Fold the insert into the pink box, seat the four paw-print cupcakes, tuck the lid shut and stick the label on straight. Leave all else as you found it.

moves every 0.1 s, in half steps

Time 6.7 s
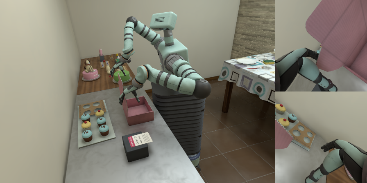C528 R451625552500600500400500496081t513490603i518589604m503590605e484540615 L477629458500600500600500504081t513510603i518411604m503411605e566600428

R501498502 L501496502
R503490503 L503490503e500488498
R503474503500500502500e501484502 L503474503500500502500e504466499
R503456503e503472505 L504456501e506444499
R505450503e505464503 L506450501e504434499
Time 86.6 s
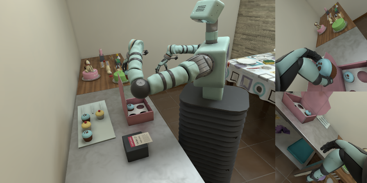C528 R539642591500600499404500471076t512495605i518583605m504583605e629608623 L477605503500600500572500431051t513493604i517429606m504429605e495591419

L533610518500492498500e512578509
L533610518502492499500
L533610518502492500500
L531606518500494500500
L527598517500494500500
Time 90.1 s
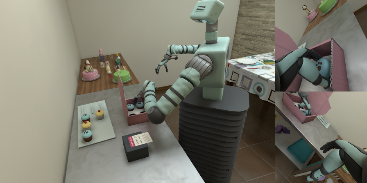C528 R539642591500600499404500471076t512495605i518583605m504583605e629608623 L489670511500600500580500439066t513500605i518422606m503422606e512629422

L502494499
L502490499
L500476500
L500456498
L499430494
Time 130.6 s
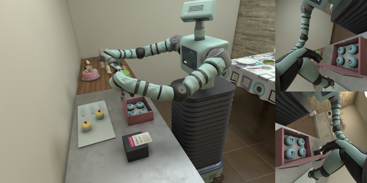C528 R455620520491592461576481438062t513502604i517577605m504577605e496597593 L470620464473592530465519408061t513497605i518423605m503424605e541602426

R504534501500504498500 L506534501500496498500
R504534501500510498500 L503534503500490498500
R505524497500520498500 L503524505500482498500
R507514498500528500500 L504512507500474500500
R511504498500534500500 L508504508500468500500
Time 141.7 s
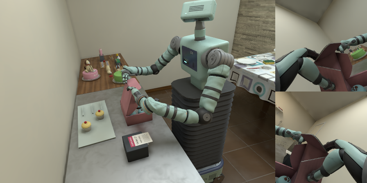C528 R469629515507560421486422439074t512496604i518582605m504582605e526640604 L480629477464560571544578456073t511504605i517418605m503418605e575644433

R541524510489498536500t502503501 L540524514489502536500t502498500
R539528509490500535500 L538528511492502535500
R536530511490500535500 L536532511492502535500t503497500
R535532510489498536500t502503500i500499501 L535534510490502535500
R533534508490498535500 L531534507490502535500e530524544
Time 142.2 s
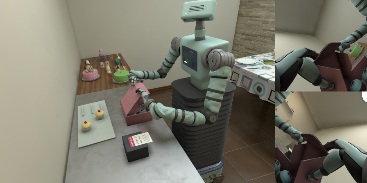C528 R480637518486550415516416448072t512497605i518582605m504582605e541649602 L491638479444551566514584447072t512503604i517418605m503418605e586652442

R529536507490498533500 L529534507492500535500t503498501i501501501e527520543
R523530506491498529500 L523528508493500529500i501502501
R518520502495498519500i500499500 L515520506493502519500
R510512500497500512500 L510512502497502512500e506500499
Rt502502501 L506504501i500501500
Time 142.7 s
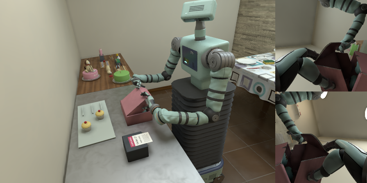C528 R484644519476541412535419453072t512497604i518581605m504582605e549653598 L496644480434541563495581442072t513503605i518418606m503418605e591655448

hold
R502498500500498500500
hold
hold
R499488512t502499500i500503500m500503500 L501498502500500500500
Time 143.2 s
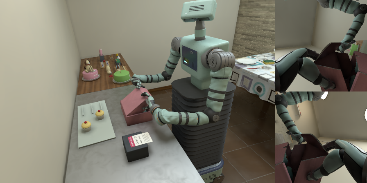C528 R485644520477541412535419453072t513497605i518581605m504582605e549653598 L496644480434541563494581442072t513503605i518419606m503418605e592655448

R494476525500502498500t502498500
R494468534505504495500 Li500501499
R496466534510508492500t499498500
R499474522515514487500t498499500
R502482507518518484500
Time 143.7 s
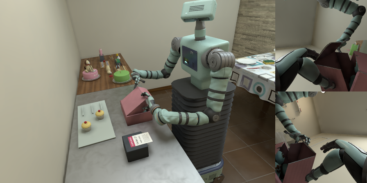C528 R483638527474549417527421445078t514494605i518584605m504584605e548651607 L496644481434541563494581441071t513503605i518419604m503418605e592655448

R507484496521520482500 Lt501499500i500501501
R510486492523522481500
R508488494523522481500
R508488494521520480500
R508488494521520480500
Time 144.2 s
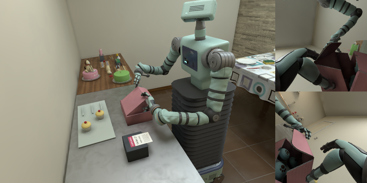C528 R484636526470570436500433426078t513494605i518584605m504584605e546646616 L496644481434541563494581441072t513503604i518418605m503418605e592655448

R508488494523520481500
R506488493523522481500e470488495 Li499501500
R506488493524522479500e466492486
R506490493524522479500
R506490493521522480500
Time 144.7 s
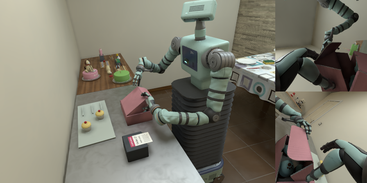C528 R486634524474588459473453416078t513494605i518584605m504584605e537642615 L496645481434541563494581441071t513503604i517419605m503418605e592655448

R506488493521522480500 Lt501499500
R506488493523522481500 Li501500500
R506488493523520481500
R506490493524520479500 Li501499500
R506490491524522479500
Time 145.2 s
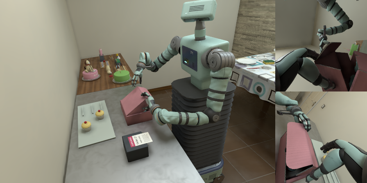C528 R487632523486598483450478416078t513494605i518584605m504584605e522634609 L496644481434541563494581441072t513503604i517418605m503418605e592655448

R506490491521522480500
R508490485521520480500
R510492476519518482500
R516496450513512487500e460470437 Li500501500
R524500426508508492500e471484417 Lt500500501
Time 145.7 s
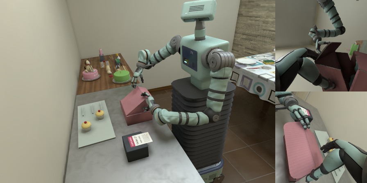C528 R490631517501600503434503425078t513494605i518584605m504584605e508623597 L496644481434541563495581441072t513503604i518418605m503418605e592655448

R528510408e483498407
R529520406e499508411
R524520428e508512434
R517516455e510512459 Lt501499500
R509510481
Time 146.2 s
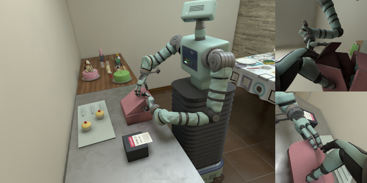C528 R496636496503600505433506426078t513494605i518584605m504584605e507624578 L496645480434541563494581442072t513503605i518418605m503418605e592655448

R505502497 Li501501501
R501498502500500500500 Lt501499499
hold
Li500501500
Lt500499500
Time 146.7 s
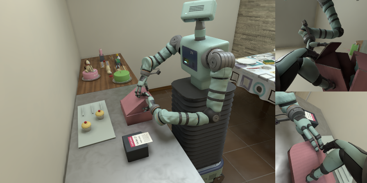C528 R496637495503600505433505426078t513494605i518584605m504584605e507624577 L496645480434541563494581442072t513503604i518418605m503418605e592655448

hold
R501496504
hold
Li500501500
R501498502 Lt500499501
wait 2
R501500502498500501500 L505488481498500500500
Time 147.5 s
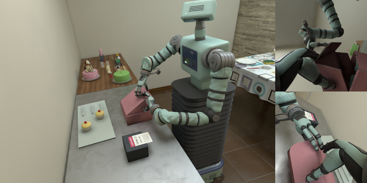C528 R496637496503600505433505426078t513494605i518584605m504584605e507624578 L496644480434541563494581442072t513503605i518418605m503418605e592655448

R501502502 L507482463497500497500t500499500
R501504502497500503500 L491486461486500490500
R501506504 L471494468475498484500t500501500
R501508504497498503500 L453504482468496478500
R501508504497498505500 L441512496461496474500i500499500
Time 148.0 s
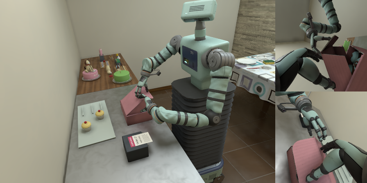C528 R496639496500600503433502425078t513494605i518584605m504584605e509626579 L490644471439558554504570429072t513503605i518419605m503418605e586649436

R501508506497500505500 L438514502459496472500
R501510506497500503500 L438514500459496472500
R501510504497500503500 L438514500459496474500
R499510504495500505500 L436516501459496474500
R499508504495500505500 L436516501459496474500
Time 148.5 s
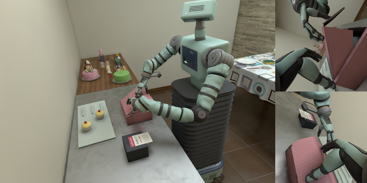C528 R495641496496600499433496426079t514493605i518585605m504584605e511629582 L473650470457587524521536409072t513503605i518418605m503418605e564635429

R497508503497498505500t498501500 L437516503459496474500
R498508501495498505500 L440522510461496474500
R496508501495500505500 L448532518466496478500
R496508501494500507500 L469546534479498487500
R494510501496500507500 L489554545491498496500
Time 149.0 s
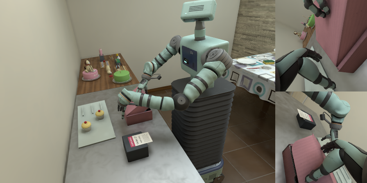C528 R494644496491599494434489426080t514493604i518585605m504584605e513632585 L459659472477597495527501404072t513503605i518418605m503418605e544621438

R488518497498500508500t497502500 L504542534
R484526496498500510500 L508522516
R488530497496500516500t497503500 L507508506
R494534499495500521500t497504501i500498500
R500530500494500523500t497505501 Li501500500
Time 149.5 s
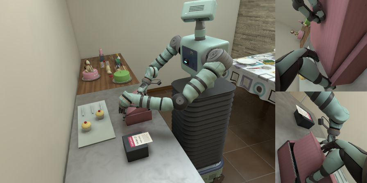C528 R491651495478597491436479426081t513491603i518585605m504584605e516635588 L459666477477597494528500404072t513503605i517418605m503418605e544624441

R505524503495500519500t497506501
R505514503497498512500t497507502i500499501 Li502500500
Rt497507502 Li502500500
hold
Rt498507501 Li502500500
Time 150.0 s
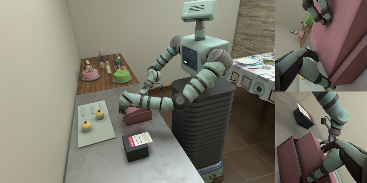C528 R491654496470595488439471427080t513493604i518585605m504584605e519637590 L459666477477597494529501404072t513503605i517419605m503418605e544624441

Rt499505501m500499500
R500500500500502498500t500503501 Li503500500
R503506503504510493500t500501500i500499500
R507510504508518485500t500499500i500501500m500501500
R515512506510528478500m500502500 Li502499500
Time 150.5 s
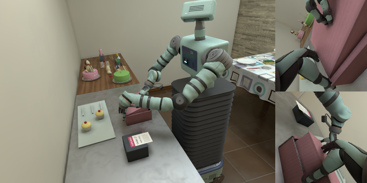C528 R492655496474596492432476431081t513492604i518588605m504585605e521639587 L459666477477597494529501404072t513503605i518419605m503418605e544624441

R523512508510536474500
R525512508508538473500 L504498501
R523510506508532475500e528516453 L500492500
R516508504507522481500i500497501m500496501e505500470 L491480496
R510506502505510489500e495496485 L489464487
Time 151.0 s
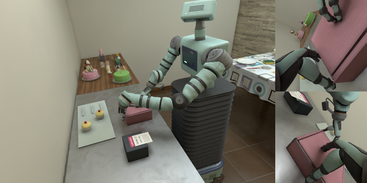C528 R498658498494600503413496451081t513492604i518587605m504588605e529645575 L459665477477597493528500404072t513503605i519418605m503418605e543623441

R506500501503504495500i500498501m500495501e491494494 L496438472500498500500i499500500
R501488502501500496500e484488498 L508424459502496500500i498500500
R499468504500498498500i499500500m500496500e473480502 L528430445511488505500
R496456509500492500500i500501500m500501500e463472510 L545448435521480507500e558524440
R485462521500476500500i500502499m500503500e456468537 L554468429531476509500e580542443
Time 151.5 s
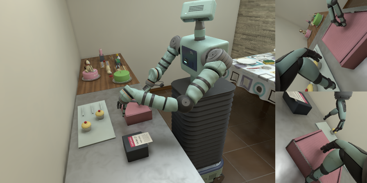C528 R497654499498600505413500451080t513492604i517585606m504584605e523641576 L463648464474597499536509407072t513503605i518418605m503418605e550622429

R473472535499462498500 L561482426536470513500e595550449
R465478545499454496500 L563488427536468513500e601550458
R462480548499452498500 L562488429536468511500e600546470
R462482548499450498500 L563488427538468511500
R462484548499450498500 L563490425538468513500
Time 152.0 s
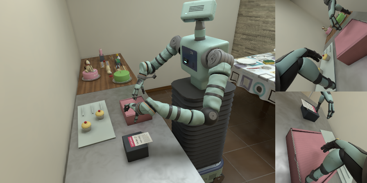C528 R488648510498600503441502420081t513492604i517586605m504586605e514632595 L479644444460589521558542430072t513503605i518418605m503418605e577634418

R462482548499450498500 L563490427536468513500
R462482546499452498500e495476540 L563490427536468513500
R462484546498452500500 L563490427538468513500
R462484548498450500500 L563490427538468513500
R462484546499450498500 L563492427536466513500e568530535
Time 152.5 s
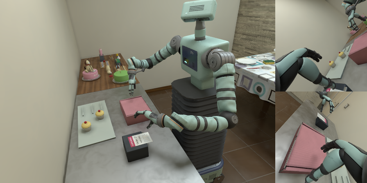C528 R477644522499600501484501401081t513492604i518586605m504586605e512624606 L495641424442573535566568468072t513503605i518418605m503418605e601642421

R465486541499456498500 L565492427536466513500e561528539
R476488531500468500500 L565492427538468513500e554524540
R487490520500480500500 L560490432536470513500
L548492448529474509500
L533496465519482507500
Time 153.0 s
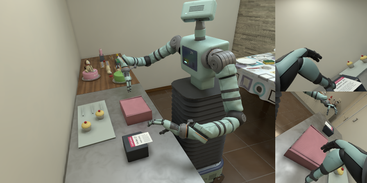C528 R471642529500600500510499400081t513492604i517586605m504586605e509619607 L509638407426556537562578507072t513503605i518418605m503418605e615648430

L517498481509490504500
hold
R500498502
hold
hold
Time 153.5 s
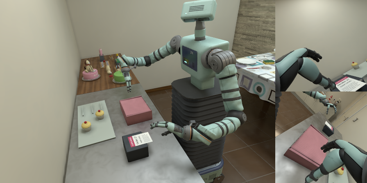C528 R471642529500600500509500400081t513492604i517586605m504586605e509619607 L512638404422552535559579516072t513503605i518418605m503418605e616649432

hold
L501496504
hold
hold
hold
B500494502
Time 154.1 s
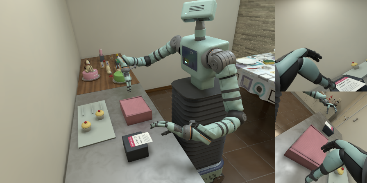C528 R471642529500600500509500400081t513492604i517586605m504586605e509619607 L512638404422552536559579516072t513503605i518418605m503418605e617649432

B500481505
B500469508
L498490516 B500466509
B501474507
hold
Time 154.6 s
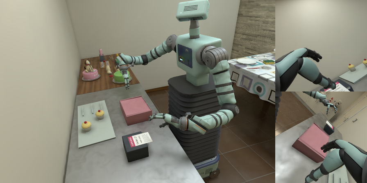C528 R466642542501600499512499401081t513492604i517586605m504586605e503619618 L510636418421552533559579516072t513503605i518418605m503418605e615649446

hold
hold
hold
hold
hold
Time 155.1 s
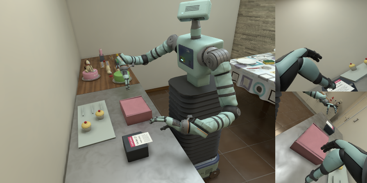C528 R467642538500600500512500401081t513492604i517586605m504587605e503619617 L511638414421551534559579518072t513503605i518418605m503418605e615649445

hold
hold
hold
hold
Rt500505501i500494501m500497500 L502502500t500497500i500504500m500504500
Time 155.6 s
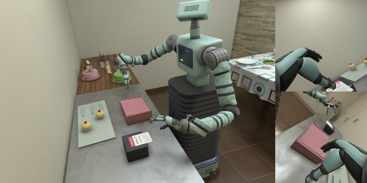C528 R467642539500600500512500401081t513492604i517586605m504586605e503619618 L511638415421552533559579517072t513503605i518418605m503419605e615649446

Rt500511501i500489501m500491500 L501508502t500492500i500510500m500510500
Rt500513500i500487500m500488500 L501514502t500490500i500512500m500512500
Ri500490500m500488500 L502520500t500490500i500512500m500512500
Rt499508500i500490500m500488500 L502524499t500491500i500512500m500512500
Rt499511500i500489500m500488500 L504526499t500491500i500511500m500511500
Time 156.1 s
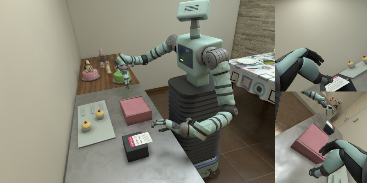C528 R467642539500600500512500401049t513508605i517568606m504569606e503619618 L511644415421552533559579517041t513490605i518436605m503436605e614650448

Rt500502500i500499500m500498500 L504526499t500491500i500505500m500505500
Rt501511498i500495499m500498499 L502526499t500499500i500503500
Rt500500499i500497500m500497500 L502526499t501487497i500511497m500506498
Rt500504500i500495500m500495500 L502526499t500496499i500502500m500502500
Rt500502500m500495500 L502524499t500491498i500504499m500503499
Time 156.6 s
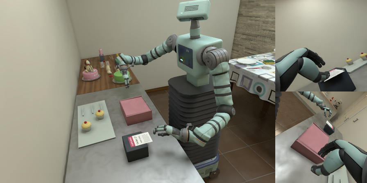C528 R467642539500600500512500401036t513515604i517562605m504564605e503619618 L511651414421551534559579517021t514478604i518446604m503443604e612652450

Rt501513498i500492498m500497499 L502524500t499502501i500495501m500498501
Rt500501500i500499500m500499500 L493522504
Rt500505499i500496499m500497499 L482520508
Rt499496501i500503501m500500501 L471516509t500501500
L466512512
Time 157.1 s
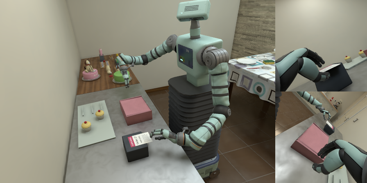C528 R467642539500600500512500401027t513520604i517558605m504560605e503619618 L506658415421551534559579517026t513480604i518441605m503441605e607653452

L468508513
L474506512
L484504508
L488502505
hold
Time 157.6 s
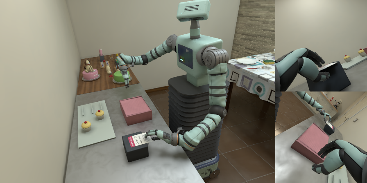C528 R467642539500600500512500401030t512518604i517560606m504561606e503619618 L501660417421552534559579517026t513480604i518441605m503441605e602653453

hold
hold
Lt500495500i500504500m500505500
hold
Li500504500m500505500
Lt500496500i500504500m500505500
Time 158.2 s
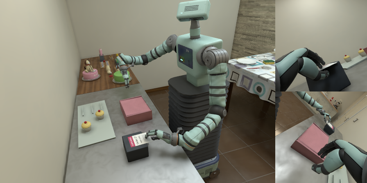C528 R467642539500600500512500401030t512518604i517560606m504561606e503619618 L501661417421552533559579517018t513476604i518445605m503446605e602653453

Li500504500m500505500
Lt500496500i500504500m500500499
Lt500496500i500505500m500500499
Lt500496500i500505500
Lt500496500i500505500
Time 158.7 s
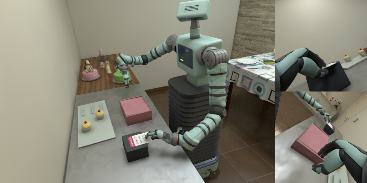C528 R467642539500600500512500401030t512518604i517560606m504561606e503619618 L501660418421552533559579517008t513470604i518452605m503446605e602653453

Lt500496500i500505500
Lt500496500i500505500
Lt500495500i500501500
Lt500498499i500503499
Lt500494497i500506497m500502499
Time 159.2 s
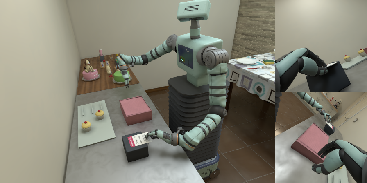C528 R467642539500600500512500401030t512518604i517560606m504561606e503619618 L501660417421552533559579517005t513468605i518454606m503447605e602653453

Lt500491496i499509497m500504499
Lt501489496i499509497m500504499
hold
Lt501491497
hold
